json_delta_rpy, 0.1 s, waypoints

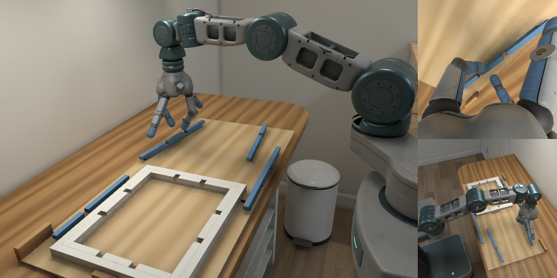R 663 -265 71, 0 0 -100, 98 -21 0, 24, tips 0 -21 158, 124 0 138, 0 21 157, -124 0 138. Camera 245 628 481, 31 -85 -43, -95 -32 -3

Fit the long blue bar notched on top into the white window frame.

{"arm": {"position": {"x": 9.7, "y": 2.3, "z": -10.1}, "rotation": {"roll": 0.0, "pitch": 0.0, "yaw": -3.5}, "thumb": {"thumb_x": 0.0, "thumb_y": -0.4, "thumb_z": 0.2}, "index": {"index_x": 0.3, "index_y": 0.0, "index_z": 0.5}, "middle": {"middle_x": 0.0, "middle_y": 0.6, "middle_z": 0.4}, "ring": {"ring_x": -0.3, "ring_y": 0.0, "ring_z": 0.5}}}
